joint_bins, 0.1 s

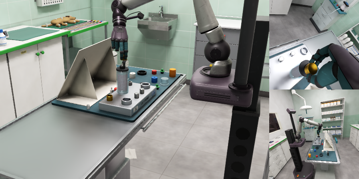R joints 0 25 5 88 33 82 -118, 469 131 232, 0 0 -100, -41 91 0, 26, tips 15 25 125, 23 66 126, 6 65 125, -10 42 57, -22 42 52. Torso joints 741. Base. Camera -77 1448 635, 32 -87 -37, -94 -35 0

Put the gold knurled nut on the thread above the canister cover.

127 129 129 128 128 128 128 28 128 127 128 128 129 128 128 128 128 128 128 128 128 127 128 128 128 128 128
